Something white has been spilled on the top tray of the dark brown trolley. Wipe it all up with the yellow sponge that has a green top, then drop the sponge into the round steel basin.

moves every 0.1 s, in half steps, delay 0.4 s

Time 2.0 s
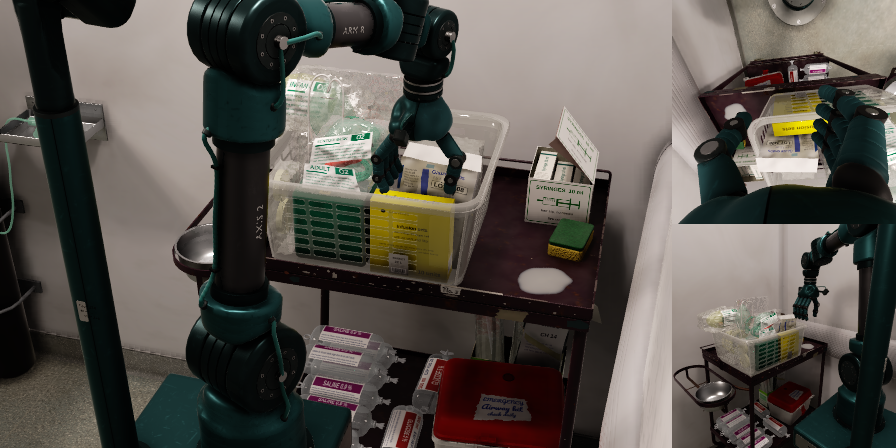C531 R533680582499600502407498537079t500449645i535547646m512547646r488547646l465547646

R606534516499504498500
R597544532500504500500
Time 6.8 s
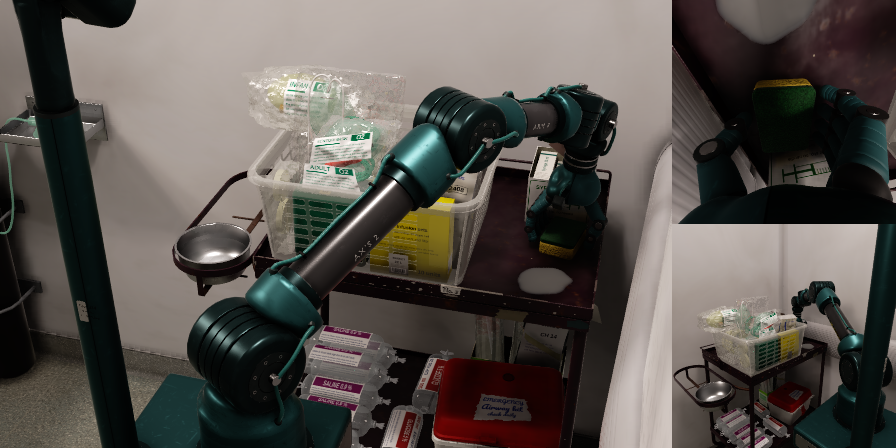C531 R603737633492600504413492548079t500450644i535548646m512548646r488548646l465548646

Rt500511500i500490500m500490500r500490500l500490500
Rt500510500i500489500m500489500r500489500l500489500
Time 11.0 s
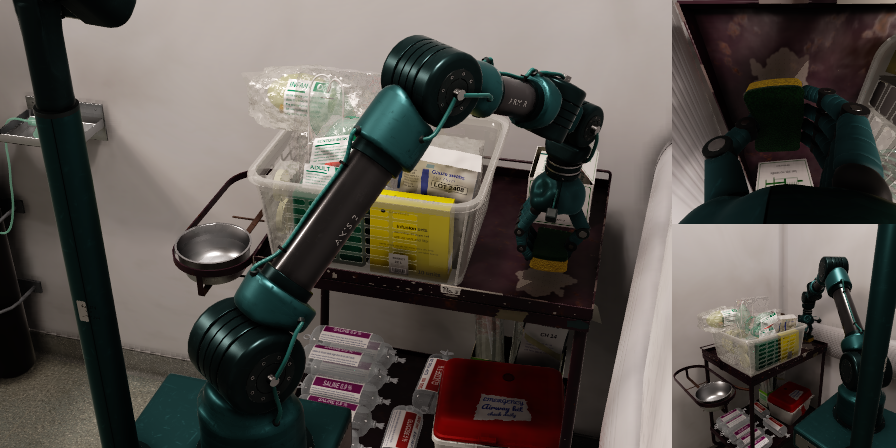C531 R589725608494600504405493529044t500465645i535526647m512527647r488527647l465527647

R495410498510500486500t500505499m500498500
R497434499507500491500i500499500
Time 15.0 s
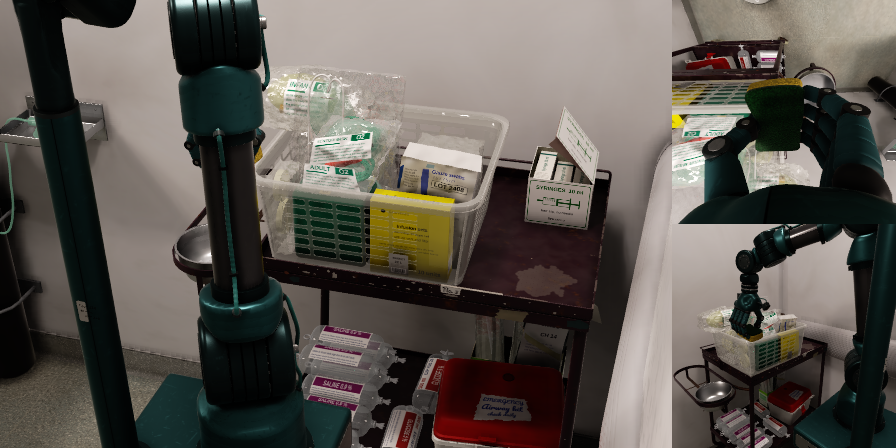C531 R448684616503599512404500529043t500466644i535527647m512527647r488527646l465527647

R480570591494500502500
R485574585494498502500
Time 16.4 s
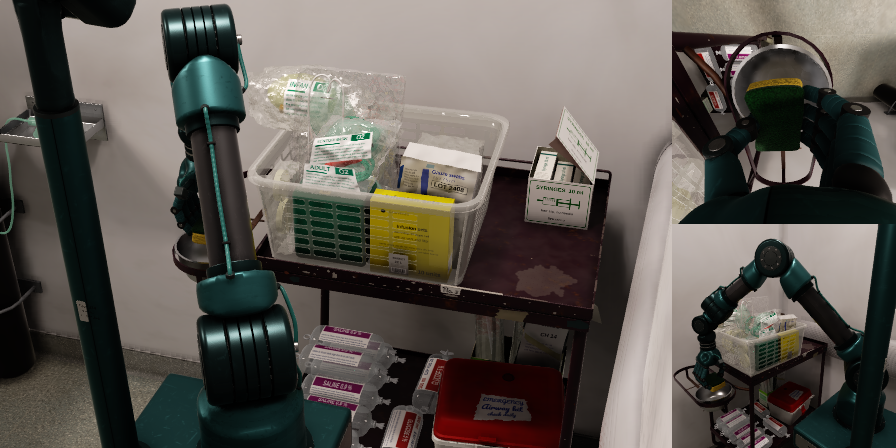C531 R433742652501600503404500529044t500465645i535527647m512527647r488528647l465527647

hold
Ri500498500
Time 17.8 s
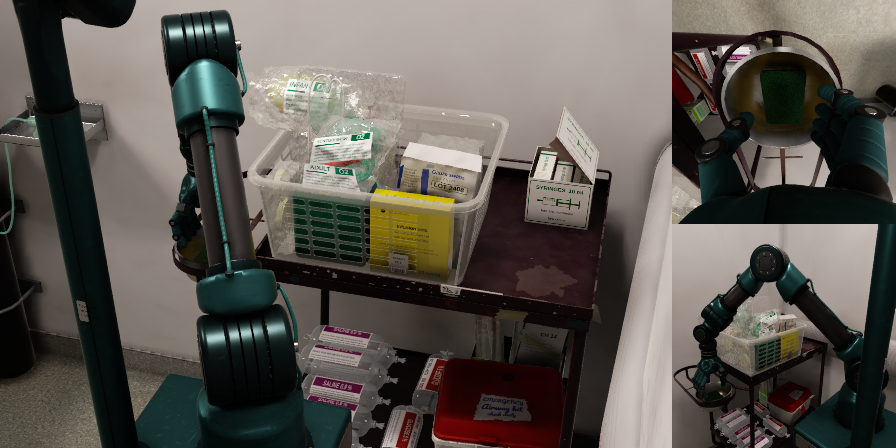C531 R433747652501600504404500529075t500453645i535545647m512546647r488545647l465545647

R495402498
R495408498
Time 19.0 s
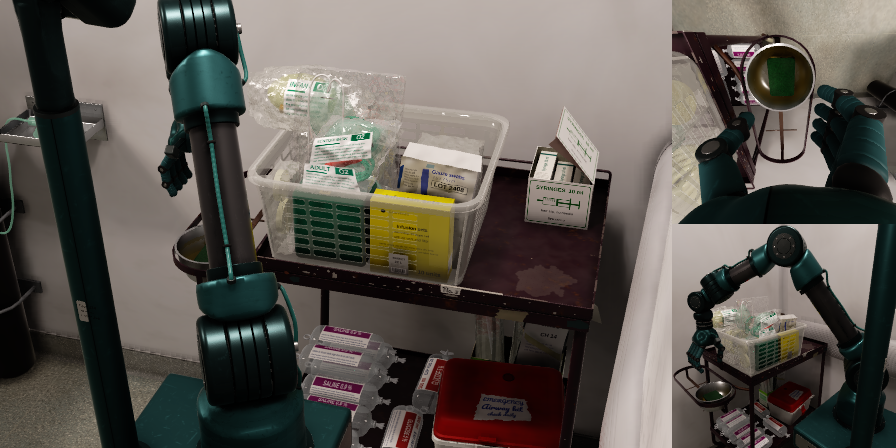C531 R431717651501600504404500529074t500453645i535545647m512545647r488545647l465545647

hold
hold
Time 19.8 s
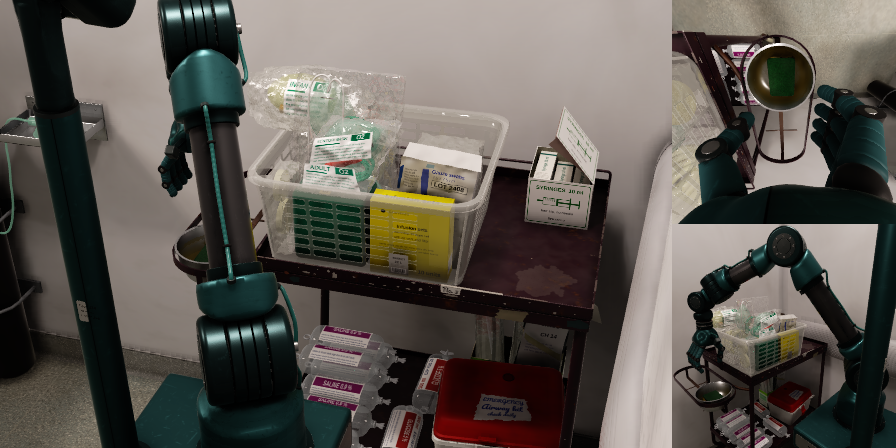C531 R431717651501600504404500529074t500453645i535545647m512545647r488545647l465545647

hold
hold
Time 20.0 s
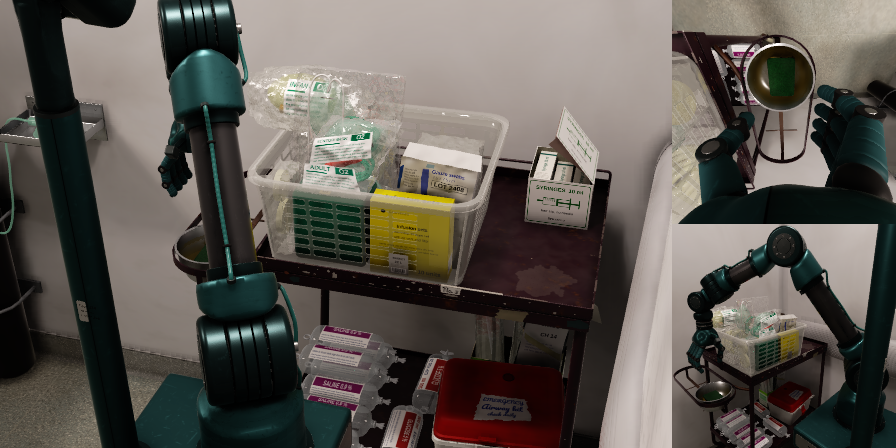C531 R431717651501600503404500529074t500453645i535545647m512545647r488545647l465545647

hold
hold
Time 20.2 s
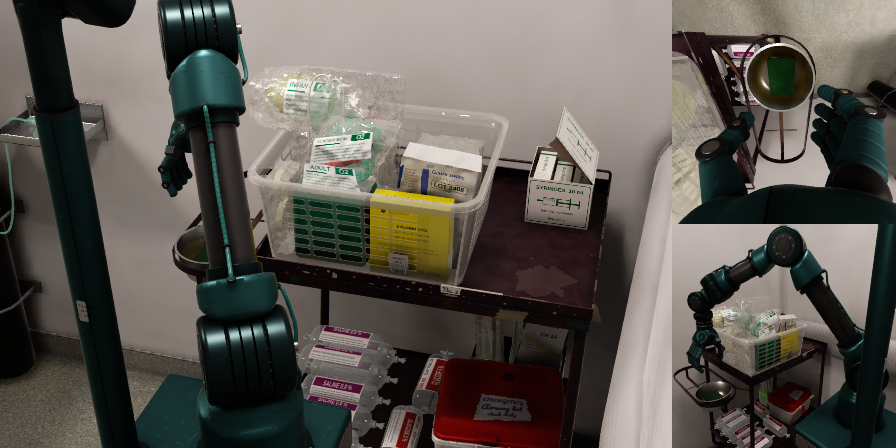C531 R431717651501600503404500529074t500453645i535545647m512545647r488545647l465545647

done
